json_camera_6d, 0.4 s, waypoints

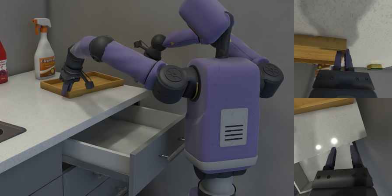R -25 -80 1493, -40 71 58, 68 -19 71, 36. L -313 -26 1436, -34 78 53, -66 20 -72, 8. Camera 1355, 4 -95 -30
{"right": {"position": [-0.025, -0.080, 1.493], "rotation": [-0.618, -0.676, 0.402, 0.676, -0.195, 0.711], "gripper": 0.036}, "left": {"position": [-0.313, -0.026, 1.436], "rotation": [0.668, 0.597, -0.445, -0.660, 0.199, -0.724], "gripper": 0.008}}

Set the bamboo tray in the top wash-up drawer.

{"right": {"position": [-0.025, -0.080, 1.493], "rotation": [-0.618, -0.676, 0.402, 0.676, -0.195, 0.711], "gripper": 0.036}, "left": {"position": [-0.305, -0.023, 1.424], "rotation": [0.672, 0.595, -0.441, -0.655, 0.199, -0.729], "gripper": 0.000}}
